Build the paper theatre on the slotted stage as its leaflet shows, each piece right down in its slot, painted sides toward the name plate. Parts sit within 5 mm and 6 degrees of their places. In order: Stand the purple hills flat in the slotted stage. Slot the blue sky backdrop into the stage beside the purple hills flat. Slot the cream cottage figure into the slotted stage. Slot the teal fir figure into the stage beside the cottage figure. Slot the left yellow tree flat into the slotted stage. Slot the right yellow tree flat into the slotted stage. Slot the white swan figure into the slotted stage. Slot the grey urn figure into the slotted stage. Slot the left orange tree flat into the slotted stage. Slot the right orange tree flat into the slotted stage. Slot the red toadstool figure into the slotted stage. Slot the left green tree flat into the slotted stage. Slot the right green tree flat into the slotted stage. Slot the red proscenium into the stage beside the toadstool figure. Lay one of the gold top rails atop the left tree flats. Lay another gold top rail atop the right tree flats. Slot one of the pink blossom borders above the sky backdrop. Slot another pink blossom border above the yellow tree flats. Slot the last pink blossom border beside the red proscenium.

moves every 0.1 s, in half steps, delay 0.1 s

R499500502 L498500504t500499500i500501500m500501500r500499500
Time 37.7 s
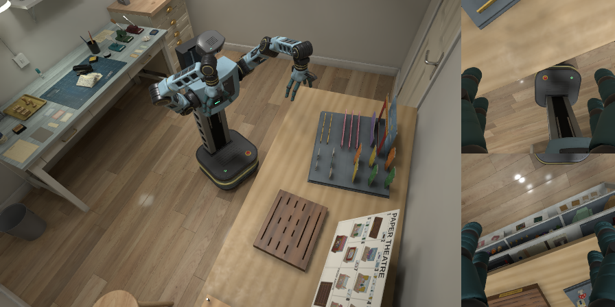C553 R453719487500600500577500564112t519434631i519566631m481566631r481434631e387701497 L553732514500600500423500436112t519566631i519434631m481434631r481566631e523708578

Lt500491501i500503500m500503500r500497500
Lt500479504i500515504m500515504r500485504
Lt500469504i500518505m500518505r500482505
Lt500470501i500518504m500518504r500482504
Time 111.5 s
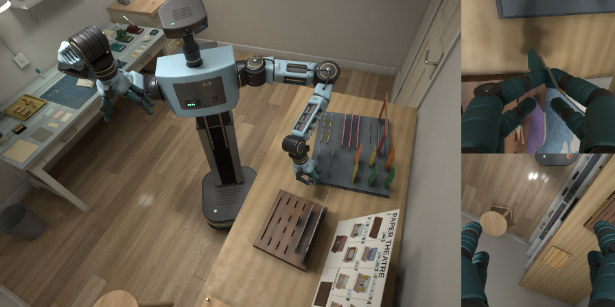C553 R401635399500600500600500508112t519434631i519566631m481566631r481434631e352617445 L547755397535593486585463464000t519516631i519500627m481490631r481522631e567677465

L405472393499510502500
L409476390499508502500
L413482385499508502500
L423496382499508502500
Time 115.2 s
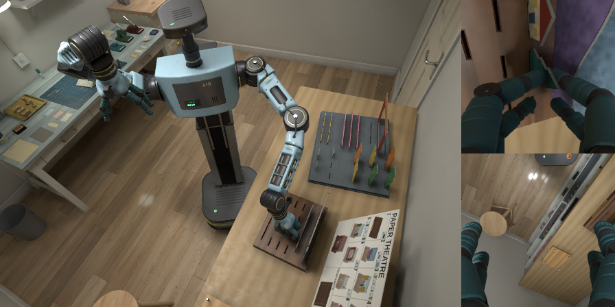C553 R401635399500600500600500508112t519434631i519566631m481566631r481434631e352617445 L521773349530594482581465454000t519516631i519501627m481490631r481522631e533690424

Lt500507500i500494503
Lt500506499i500493503
hold
Lt500503500i500493503
Lt500501500
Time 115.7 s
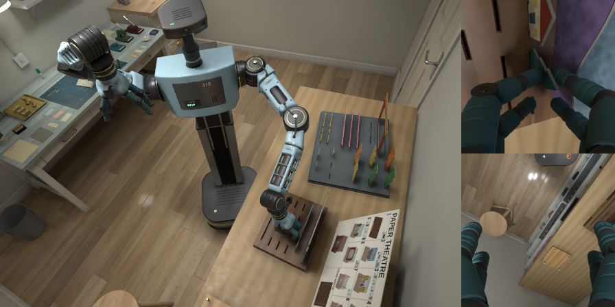C553 R401635399500600500600500508112t519434631i519566631m481566631r481434631e352617445 L522773349530594482581465454010t519522630i519495629m481490631r481522631e533690424

Lt500500501
hold
hold
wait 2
L499486502
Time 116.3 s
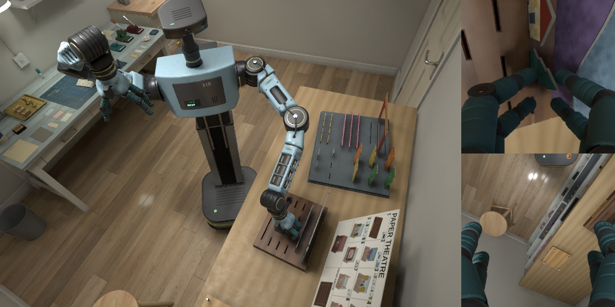C553 R401635399500600500600500508112t519434631i519566631m481566631r481434631e352617445 L522773349530594482581465454016t519523631i519491631m481490631r481522631e533690424

L498470504
L500448504
L504430510502500501500
L515418528e544454520
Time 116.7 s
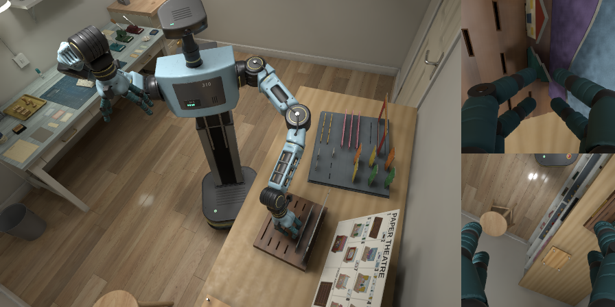C553 R401635399500600500600500508112t519434631i519566631m481566631r481434631e352617445 L521768349530594482581465454016t519523631i519491631m481490631r481522631e535688424

L526416552502498501500e561452536
L544422578e580454558
L557432599501496503500e588458577
L567442611503494503500
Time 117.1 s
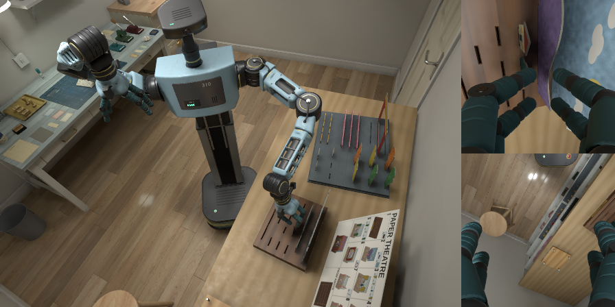C553 R400635399500600500600500508112t519434631i519566631m481566631r481434631e352617445 L526754358530594482582465454016t519523631i519491631m481490631r481522631e545680430

L571450617
L575458619504494502500
L580462617504494502500
L585466614503492503500
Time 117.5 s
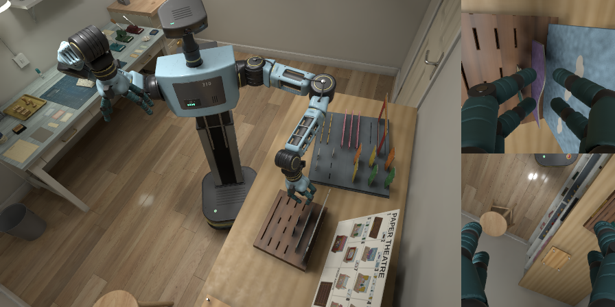C553 R401635399500600500600500508112t519434631i519566631m481566631r481434631e352617445 L538746376529594483583467456016t519523631i519491631m481490631r481522631e559675446

L592468609503492503500
L601470603503492503500
L608474596504492502500
L616478586504492502500
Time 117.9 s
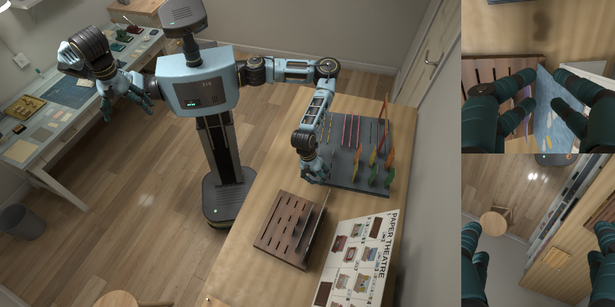C553 R401635399500600500600500508112t519434631i519566631m481566631r481434631e352617445 L553741393527595485586469459016t519523631i519491631m481490631r481522631e567674468

L621484579504492502500
L626490573504492502500e494504588
L627494569504492502500e493508577
L628498567
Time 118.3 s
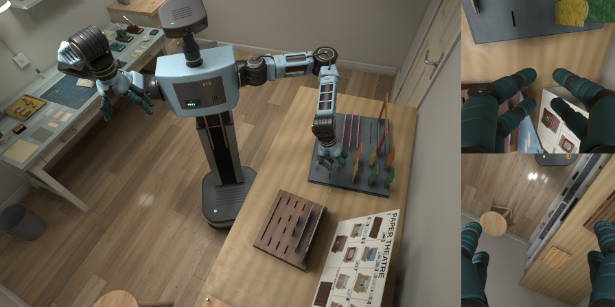C553 R401635399500600500600500508112t519434631i519566631m481566631r481434631e352617445 L573739406527596488588471462016t519523631i519491631m481490631r481522631e569674486

L628502567502494501500
L627508569502494501500
L626510568500492500500
L625516570500494500500
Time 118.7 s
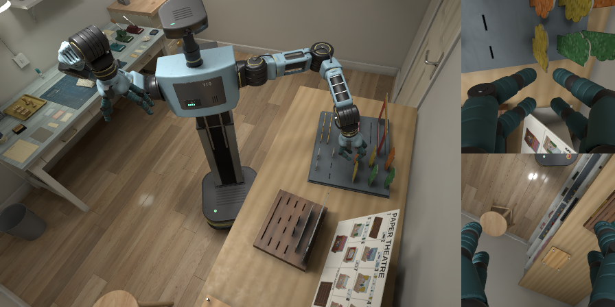C553 R401635399500600500600500508112t519434631i519566631m481566631r481434631e352618445 L595740416525596490590473465016t519523631i519491631m481490631r481522631e567675496

L624520567500494500500e495506511
L616528564
L606534558500496500500
L586542550501496498500
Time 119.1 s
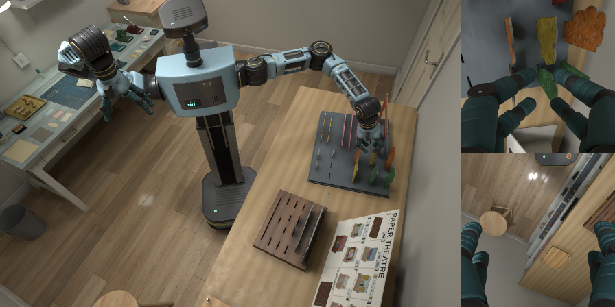C553 R401635399500600500600500508112t519434631i519566631m481566631r481434631e352617445 L615744427524597490591474467016t519523631i519491631m481490631r481522631e566675499

L563546536501496498500
L537542521
L517532511
L504520506
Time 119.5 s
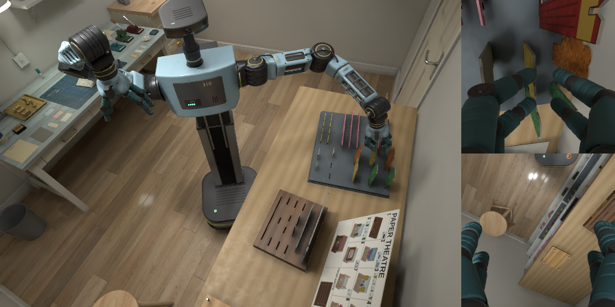C553 R401635399500600500600500508112t519434631i519566631m481566631r481434631e352617445 L625751432524597491592474469016t519523631i519491631m481490631r481522631e567675496

hold
hold
hold
hold
hold
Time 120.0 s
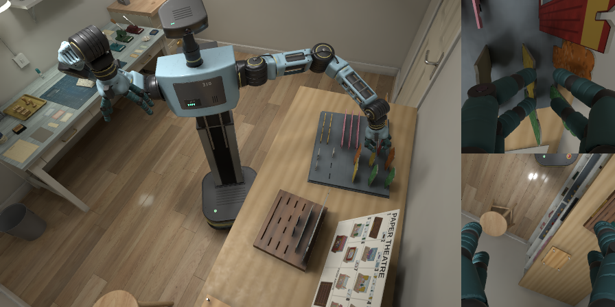C553 R401635399500600500600500508112t519434631i519566631m481566631r481434631e352617445 L626753433525597491591474469016t519523631i519491631m481490631r481522631e567675495

hold
L496496500
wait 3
L491500501
L486504503502500501500
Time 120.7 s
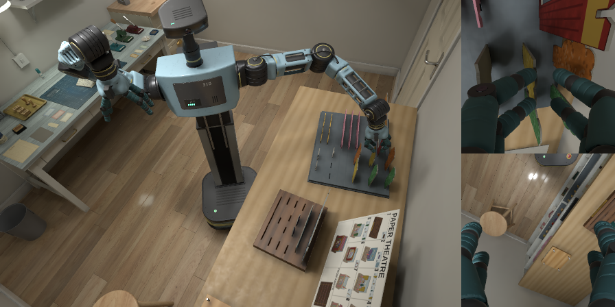C553 R401635399500600500600500508112t519434631i519566631m481566631r481434631e352617445 L625753432525596491591474469016t519523631i519491631m481490631r481522631e567675495

L488510504
L492518503
L495524502
L497526501
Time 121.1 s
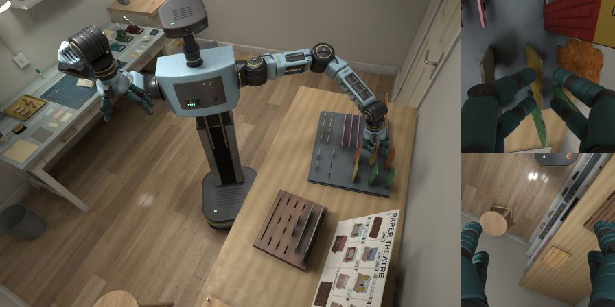C553 R401635399500600500600500508112t519434631i519566631m481566631r481434631e352617445 L624755433524597492592474469016t519523631i519491631m481490631r481522631e567675495

L497528501
L497528501
hold
L498510504
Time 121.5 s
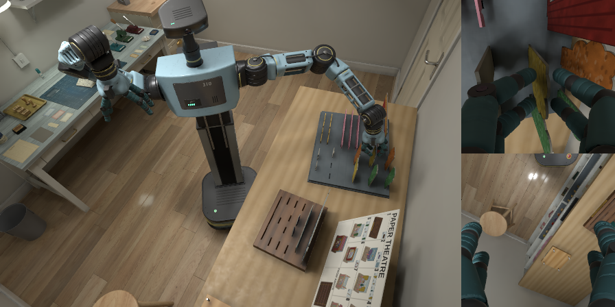C553 R401635399500600500600500508112t519434631i519566631m481566631r481434631e352617445 L624760432524597492592475469016t519523631i519491631m481490631r481522631e568676493

hold
hold
hold
hold
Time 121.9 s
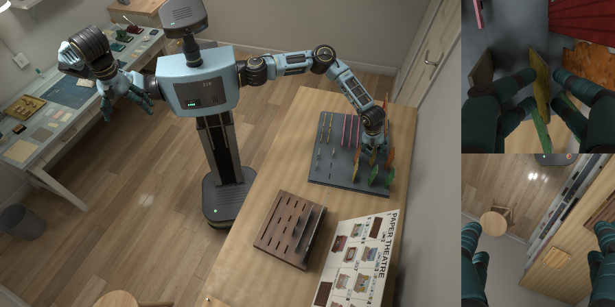C553 R401635399500600500600500508112t519434631i519566631m481566631r481434631e352617445 L624761433524597492592474469016t519523631i519491631m481490631r481522631e568676492

Lt500493500i500507497m500507497r500497501
hold
Lt500493500i500507497m500507497r500497501
Lt500496500i500505497m500506497r500495500
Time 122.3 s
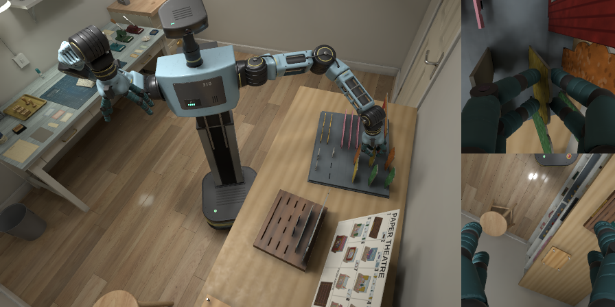C553 R401635399500600500600500508112t519434631i519566631m481566631r481434631e352617445 L624761433524597492592474469005t519517631i519496629m481496629r481520632e568676492

Li500504498r500495500
Li500503498m500504498r500495499
Lt500497499i500504497m500505497
Lt500496498i500505497m500505497
Lt500495498r500496499
Lt500495498r500495498
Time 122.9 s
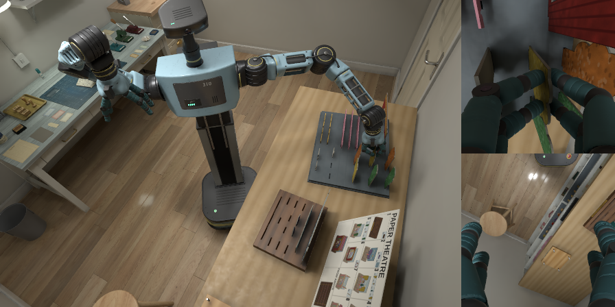C553 R401635399500600500600500508112t519434631i519566631m481566631r481434631e352617445 L624761432524597492592474469000t519514631i519499627m481500626r481515631e568676492

Lt500495498r500494498
Lt500494498r500493498
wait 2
L497490501
L497482501
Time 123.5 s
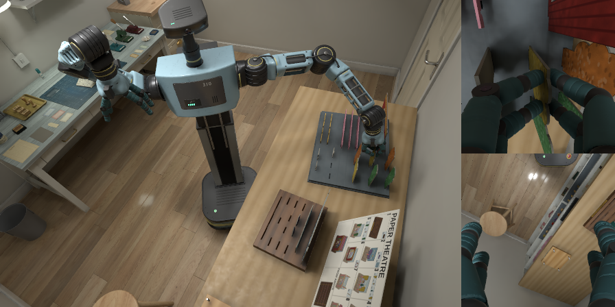C553 R401635399500600500600500508112t519434631i519566631m481566631r481434631e352617445 L624761432524597492592474469000t519514631i519499627m481499627r481514631e568676492

L497474501
L497468503
L497464503
L497466503
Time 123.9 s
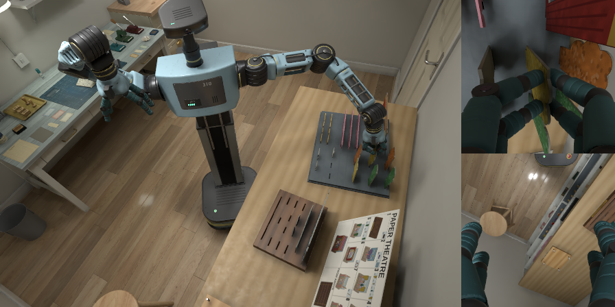C553 R401635399500600500600500508112t519434631i519566631m481566631r481434631e352617445 L624757432524597492592474469000t519513631i519499627m481499627r481514631e568675493

L499474502e497506507
L499486502
hold
hold
